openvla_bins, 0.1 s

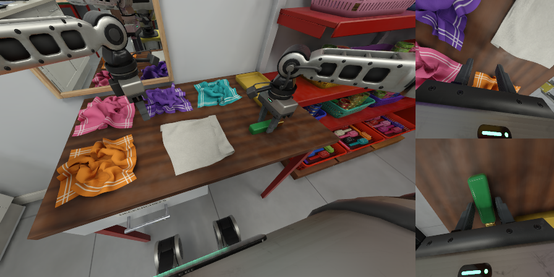R 205 -50 492, 0 64 77, -32 -73 61, 45. L -208 -86 445, 0 64 77, 55 64 -53, 48. Base. Head -17 50. Camera 1099, 0 -64 -77

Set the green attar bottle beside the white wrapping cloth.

128 128 128 128 128 128 96 128 128 128 128 128 128 111 128 128 128 128 128
